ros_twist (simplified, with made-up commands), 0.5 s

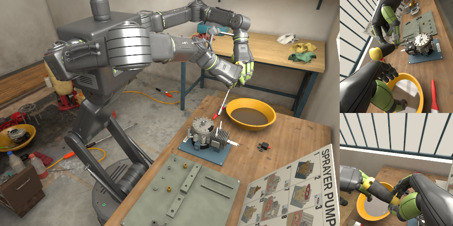R 499 128 1071, 5 59 -81, 100 -7 0, 19, tips 17 29 124, 24 63 125, 6 63 124, -10 43 56, -22 42 51. L 490 252 1031, 0 0 -100, -46 89 0, 59, tips 14 -10 124, 21 -84 125, 4 -84 125, -13 -83 121, -28 -85 109. Base. Camera 627 -635 1476, -37 71 -60, 89 45 -2

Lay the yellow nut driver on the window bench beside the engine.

right_twist: {linear: {x: -0.093, y: -0.040, z: -0.035}, angular: {x: -0.80, y: 0.14, z: -0.34}}
right_gripper: {position: 0.004}
right_thumb: {thumb_x: -0.003, thumb_y: -0.001, thumb_z: 0.000}
right_index: {index_x: 0.000, index_y: 0.000, index_z: 0.000}
right_middle: {middle_x: 0.000, middle_y: 0.000, middle_z: 0.000}
right_ring: {ring_x: 0.000, ring_y: 0.000, ring_z: 0.000}
right_little: {little_x: 0.000, little_y: 0.000, little_z: 0.000}
left_twist: {linear: {x: 0.000, y: 0.000, z: 0.000}, angular: {x: 0.00, y: 0.00, z: 0.00}}
left_gripper: {position: 0.058}
left_thumb: {thumb_x: 0.000, thumb_y: 0.000, thumb_z: 0.000}
left_index: {index_x: 0.000, index_y: 0.000, index_z: 0.000}
left_middle: {middle_x: 0.000, middle_y: 0.000, middle_z: 0.000}
left_ring: {ring_x: 0.000, ring_y: 0.000, ring_z: 0.000}
left_little: {little_x: 0.000, little_y: 0.000, little_z: 0.000}
cmd_vel: {linear: {x: 0.000, y: 0.000}, angular: {z: 0.000}}
